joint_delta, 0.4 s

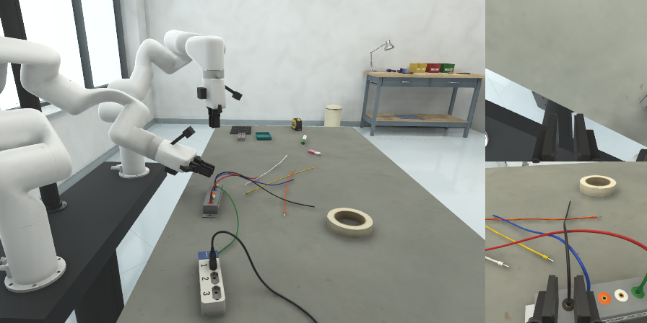R joints -37 -51 91 145 -61 19 134, 429 -30 87, 93 -16 -33, -17 -99 0, 13. L joints 103 -46 -62 123 -39 85 85, 432 191 190, 0 0 -100, 50 -86 0, 13. Camera 582 -951 446, -4 94 -34, 100 4 1

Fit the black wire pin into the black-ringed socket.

R725681270505599620253530
